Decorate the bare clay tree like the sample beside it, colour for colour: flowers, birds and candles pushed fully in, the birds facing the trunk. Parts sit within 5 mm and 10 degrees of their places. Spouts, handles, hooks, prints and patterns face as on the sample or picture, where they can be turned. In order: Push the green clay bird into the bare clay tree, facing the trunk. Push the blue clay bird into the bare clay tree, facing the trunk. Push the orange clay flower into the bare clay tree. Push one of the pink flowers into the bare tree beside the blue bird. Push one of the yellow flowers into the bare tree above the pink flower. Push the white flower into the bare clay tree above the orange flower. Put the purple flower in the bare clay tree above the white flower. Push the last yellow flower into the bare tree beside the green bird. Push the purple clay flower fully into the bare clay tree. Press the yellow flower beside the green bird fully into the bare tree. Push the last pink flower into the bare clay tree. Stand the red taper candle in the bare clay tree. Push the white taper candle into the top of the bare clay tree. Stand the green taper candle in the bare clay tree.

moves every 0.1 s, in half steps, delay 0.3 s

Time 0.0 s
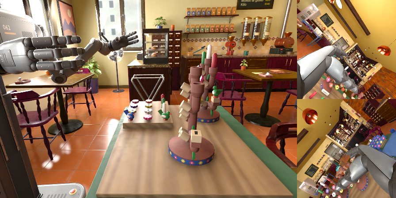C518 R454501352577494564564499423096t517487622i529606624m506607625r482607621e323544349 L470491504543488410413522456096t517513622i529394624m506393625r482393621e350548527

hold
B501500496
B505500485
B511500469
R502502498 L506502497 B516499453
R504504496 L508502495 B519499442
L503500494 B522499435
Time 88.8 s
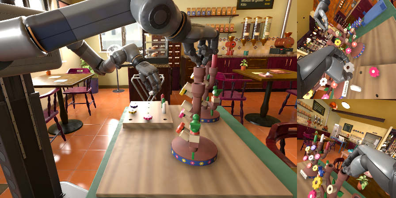C518 R539511373532583547584453526000t515540623i524550625m506550624r487542561e417500338 L507549427536593494449525582030t516478623i526429625m506433624r486457556e424534519

L505480411492506467500
L502486409490506467500
L502494409490506467500
L507504413492506465500
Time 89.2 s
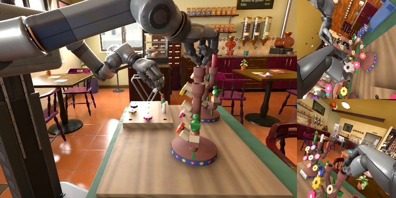C518 R539511373532583546584453526000t515540623i524550625m506550624r487542561e417500338 L510542411555583489459539583030t516478624i526429625m506433624r486457556e428541507

L518516422492504467500
L529528435493504471500
L530528457495504476500
L526522479496504484500
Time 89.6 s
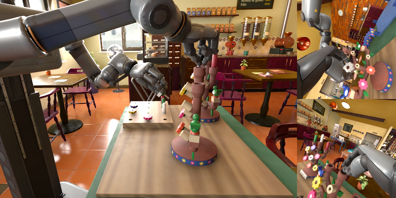C518 R539511373532583546584453526000t515540623i524550625m506550624r487542561e417500338 L512540388576563481477553582030t516478624i526429625m506433624r486457556e426549491

L517514494497502492500
hold
hold
hold
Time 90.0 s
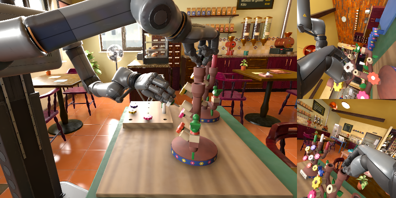C518 R539511373532583547584453526000t515540623i524550625m506550624r487542561e417500338 L518545379583550477488558580030t516478624i526429625m506433624r486457556e421554477

hold
L508504499498500502500
L514506501496502504500
L514506499496502504500
R500502500 L512506497
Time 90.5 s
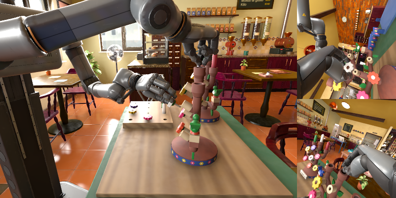C518 R539511373532583547584453526000t515540623i524550625m506550624r487542561e417500338 L519546380584550476488559580030t516478624i526429625m506433624r486457556e420554476

R502516498500500502500 L510508497
R504530496 L510508497
R504536496498500504500 L514510495
R508546495 L519514492500500502500
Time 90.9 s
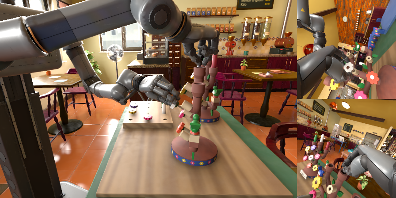C518 R539511373532583547584453526000t515540623i524550625m506550624r487542561e417500338 L522547379582551475487560579030t516478624i526429625m506433624r486457556e422553476

R510546495499500506500 L525518493
L527520493
R507546493t501502499 L527522493
R507546493 L527520493502498502500
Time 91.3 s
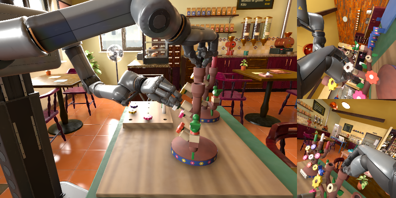C518 R539512373532583546584452527000t515540623i524551625m506552623r487542561e418500340 L523548379582551475487560579030t516478624i526429625m506433624r486457556e423553473

L525520493t506467489
Rt501502500m500497501 L526522495502500504500
L528522495
L526522495t504466488m500515494
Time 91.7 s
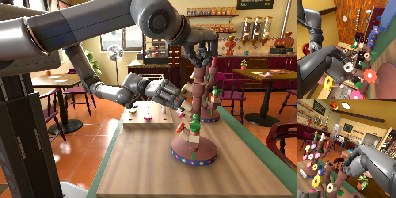C518 R539513373533583546584452527000t515540622i524551625m506552623r487542561e418500340 L527550378582551475487560579030t516478623i526429625m506433624r486457556e424552471

L518516496500498502500
L510510497500500500500
L510508497
L510506497
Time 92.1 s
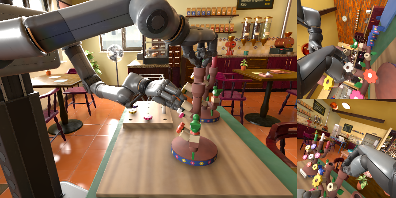C518 R539513373533583546583452527000t515540623i524551625m506554624r487542561e418500340 L527550378582552475487560579030t517478624i526430624m506434623r486457556e426552471

hold
hold
R508534495 L506506497t502482496i499509498m500508497
R504522496501500506500 L504504500500500500500t500499500i500501500m500501500
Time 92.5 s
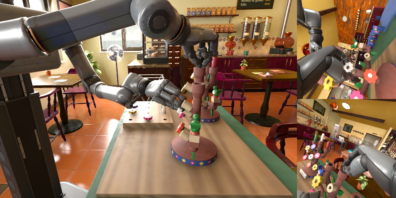C518 R539513373533583546584452527000t515540623i524551625m506552623r487542561e418500340 L527550378582551475487560579030t516478624i526430625m506434624r486457556e425552471

R502506498 L502502500t500501500i500499500m500499500
R500494500502500502500 L502500500t500501500i500499500m500499500
R500492500 L502500500t500501500i500498500m500498500
Lt500502500i500497500m500498500
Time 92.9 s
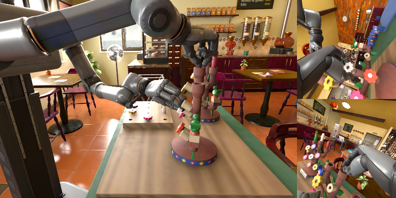C518 R539512373532583546584453527000t515540623i524551625m506551624r487542561e417501339 L527550378582551474487560579033t516480624i526428625m506432624r486457556e424553471

Lt501505500i501494500m500492500r500501504
Lt501503500i500496500m500493500r500501505
Lt501501500i500499500m500495500r500500506
R500500500 L498500500t500501500i500499500m500497500r500501506
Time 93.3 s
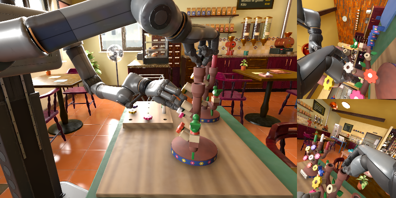C518 R539511373531583546584453527000t515540623i524551625m506551624r487542561e417501338 L527550378582551475487560579037t516482624i526426625m506430624r486457556e424553472

L488494505t500506500i501494500m500493500r500501505
L477486512500500502500t500507500i501493500m500492500r500501504
L469480531503498510500
L467482552504498518500
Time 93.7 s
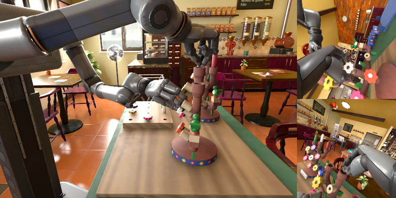C518 R539511373531583547584453527000t515540623i524551625m506551624r487542561e417500338 L526550378582551475487560579045t517484624i526423625m506423624r487459564e424553472

L470488574505498524500
L471498590507496527500
L472506594509496529500
L472510594509496529500
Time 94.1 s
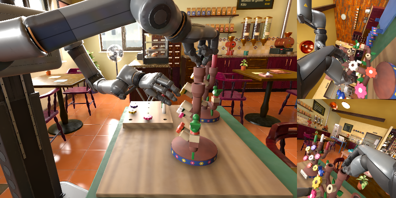C518 R539511373531583547584453527000t515540623i524551625m506551624r487542561e417500338 L520546386577559477481557580058t517490624i527416625m506416624r487459566e426551483

L469512592507496529500
L469514592507496529500
L467516592507496529500
L465518590509496529500
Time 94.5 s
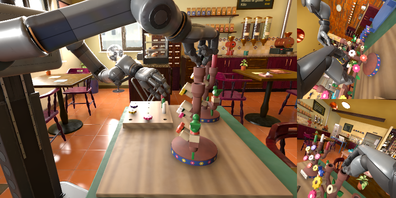C518 R539511373531583547584453527000t515540623i524551625m506551624r487542561e417500338 L513548407563575483467546582058t517491624i527416625m506416624r487459566e427543506

L463520588509496529500
L461524587507496529500
L459526585507496529500
L457528583509496527500
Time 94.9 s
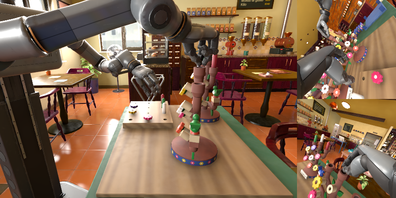C518 R539511373531583547584453527000t515540623i524551625m506551624r487542561e417500338 L505552425548587488457535583058t517491624i527416625m506416624r487459566e422530524

L454532579509494527500
L454536577509494529500e463440532
L457542569509496527500e470448523
L462546558507496525500e480458516
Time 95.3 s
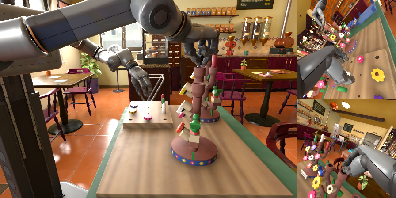C518 R539511373531583547584453527000t515540623i524551625m506551624r487542561e417500338 L494559446526596495447518583058t517491624i527416625m506416624r487459566e414513538

R500500500 L474542541506498519500e493476507
L486532522505498514500e502492502
L495518509e504498500
L500508502500500502500
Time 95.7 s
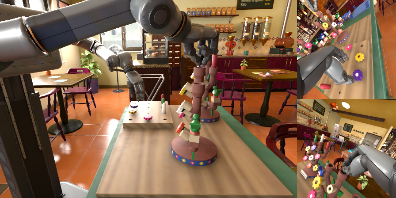C518 R539511373531583547584453527000t515540623i524551625m506551624r487542561e417501338 L483568460506600500443503582058t517491624i527416625m506416624r487459566e407501543

L500502500
hold
L500500500
hold
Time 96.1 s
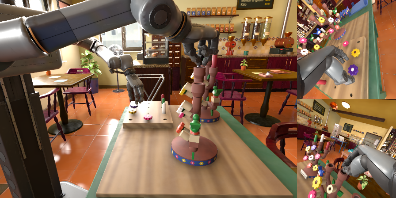C518 R539511373531583547584453527000t515540623i524551625m506551624r487542561e417501338 L482572462502600502442500582058t517491624i527416625m506416624r487459566e408500544

L500502500t500496500i500502500m500503500
L500514498t500493500i500505500m500505500
L500526498
L500530498i500505500m500505500
L500528498t500496500i500505500m500505500
L498516500i500505500m500505500
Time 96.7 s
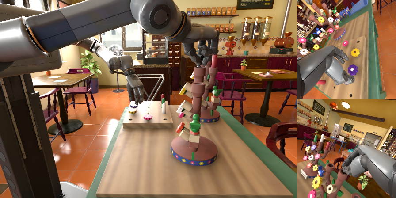C518 R539511373531583547584453527000t515540623i524551625m506551624r487542561e417501338 L482573462502600502442500582053t517488624i527418625m506418624r487459566e408501543

Lt500496500i500505500m500505500
Lt500496500i499506500m500505500
Lt500496500i499506500m500505500
Lt500501500i499506500m500505500
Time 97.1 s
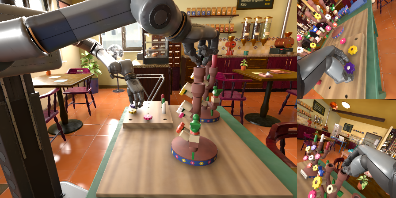C518 R539511373531583547584453527000t515540623i524551625m506551624r487542561e417501338 L482578462502600502442499582042t517483624i526424625m506424624r487459566e408504542

Li500501500m500505500
Lm500505500
Lm500505500
L500500500t500497500i500503500m500500499
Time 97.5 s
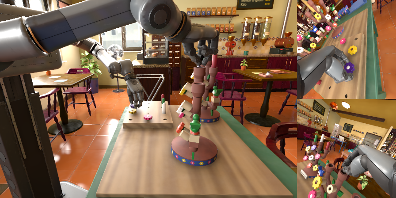C518 R539511373531583547584453527000t515540623i524551625m506551624r487542561e417501338 L482578462502600502442500582035t517481624i526429625m506430624r487459566e408504543

Lt501486497i499508498m500503498r500500499
Lt501481496i499510497m500505497r500500497
Lt501481496m500507498
Lt502479495i499512497m500509497r500500497
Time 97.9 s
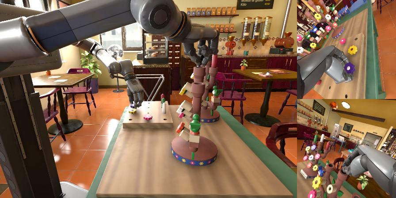C518 R539511373531583547584453527000t515540623i524551625m506551624r487542561e417501338 L482578462502600502442500582035t517483624i526430625m506434625r487459566e408504542

Lt503477495i499514497m500510497r500500497
L500498500t503477494
L500490500r500500497
L500478500r500500497
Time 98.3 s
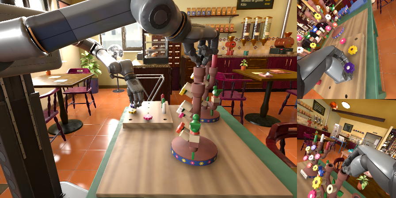C518 R539511373531583547584453527000t515540623i524551625m506551624r487542561e417501338 L482578462502600502442500582031t516480623i526431625m506434624r487459563e408504542

L500468500
L500462498i499514496r500499497
L509450487499500492500
L519442474496502482500
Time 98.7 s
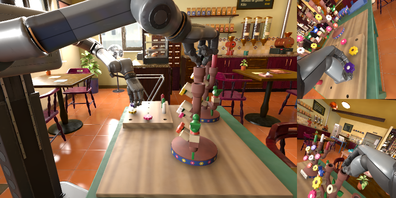C518 R539511373531583547584453527000t515540623i524551625m506551624r487542561e417501338 L482577462502600502442500582030t516479623i526431625m506435624r487459560e408503543

L531438452495504476500
L540436437493504473500r500499499
L541438427493506471500
L540444423493506471500t503475494i499515496m500510496
